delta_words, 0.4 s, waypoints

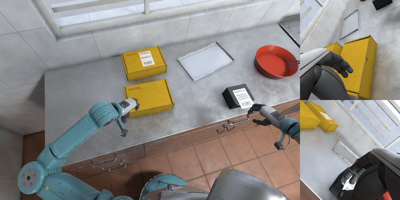R 491 715 274, -9 96 25, -36 -27 89, 24, tips 15 27 124, 21 66 125, 4 66 125. L -79 701 277, 0 100 0, -55 0 -83, 62, tips 15 -8 125, 21 -85 125, 4 -85 125. Base. Camera 1777, 1 89 45, 100 -1 0

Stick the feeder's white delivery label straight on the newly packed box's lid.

R right 54 down 25 away 49 tipaway 26 cw 7 tipleft 9 close 1t500500501i500499501m500500500 L right 0t500500500i500500500m501500500 B500500500
